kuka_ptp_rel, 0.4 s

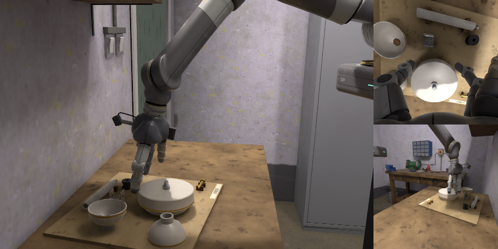R joints 18 64 27 80 142 -42 -29, 753 -32 99, 19 -7 -98, -33 -94 0, 96, tips 0 -61 176, 30 125 157, 0 58 178, -30 125 157. Torso joints 925. Camera 856 937 482, -22 -94 -24, -97 23 1

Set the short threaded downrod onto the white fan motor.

PTP_REL {A1 -0.33, A2 0.89, A3 -0.39, A4 -0.53, A5 -0.39, A6 0.53, A7 0.05}
GRIP(96.2)
